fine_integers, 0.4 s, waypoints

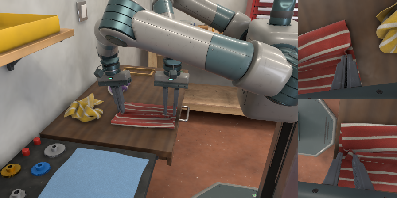R 387 -10 842, 0 0 -100, 100 0 0, 26. L 592 0 833, -17 1 -99, 98 -9 -17, 2. Base. Camera 297 859 1333, 18 -88 -45, -98 -20 1
38695,-970,84229,22219,22172,35,2565,59219,14,83251,-22274,-20324,1870,189,0,0,0

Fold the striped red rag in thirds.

38696,-952,83258,22299,22234,197,2566,59210,-68,83264,-22348,-20281,1877,0,-1,25,1
